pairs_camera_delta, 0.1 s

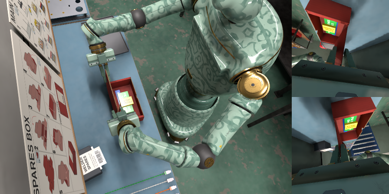R -167 -77 931, 20 91 37, 93 -30 23, 5. L -114 62 882, -33 -39 86, -93 30 -23, 24. Base. Camera 993, 11 -38 -92

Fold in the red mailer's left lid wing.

R: position x=+1 y=+1 z=+0 rotation rx=+0.0 ry=+0.0 rz=-0.2 grip=-5 | L: position x=-2 y=+0 z=+0 rotation rx=+0.1 ry=-0.2 rz=-0.1 grip=-1 | base forward=+0 left=+0 turn_left=+0.0
